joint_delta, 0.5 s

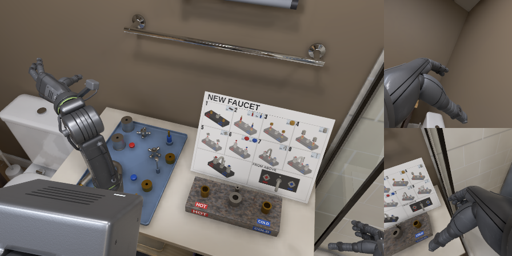R joints 9 76 0 123 80 -54 76, 486 -281 261, 16 74 -65, 92 -35 -18, 81, tips 13 -10 103, 18 89 104, 3 90 105, -11 90 102, -24 88 86. L joints 35 7 20 141 -53 -77 62, 390 476 453, 75 63 -19, 52 -74 -43, 81, tips 13 11 103, 20 -89 104, 5 -89 105, -9 -34 56, -18 -32 51. Torso joints 760. Base. Camera 69 -142 885, 58 38 -72, 56 -83 1

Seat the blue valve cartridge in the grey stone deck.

R505498495500498499501500 L499501502497501501501500t500500500i500500500m500500500r500500500l501500501 B500500500
